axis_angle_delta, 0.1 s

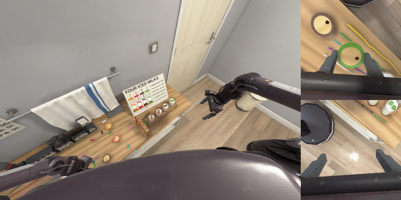R 387 -419 301, 9 25 -96, 94 -34 0, 110. L 213 377 81, 0 0 -100, -89 45 0, 57. Base. Camera 125 -13 884, 57 -10 -82, -18 -98 0

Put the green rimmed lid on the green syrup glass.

right position: 0.0 0.0 0.0
left position: 3.3 -3.9 1.9; rotation: 0.00 0.01 1.00 10.5; gripper: 4.7
base: 0.0 0.0 0.0
